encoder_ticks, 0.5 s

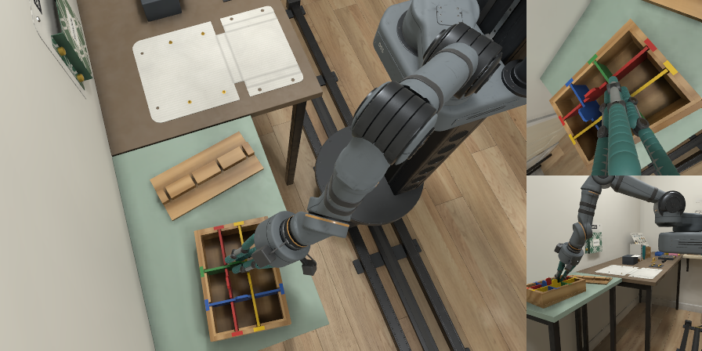R joints -67 38 58 108 60 -32 -11, 612 293 77, 61 -7 -79, -11 -99 1, 17. Torso joints 807. Base. Camera 601 475 1024, -11 -36 -93, -95 32 -1
1290,2478,2707,3273,2727,1689,1918,17,807,0,0,2048

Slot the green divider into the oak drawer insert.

1297,2453,2578,3351,2829,1717,1809,50,807,0,0,2048
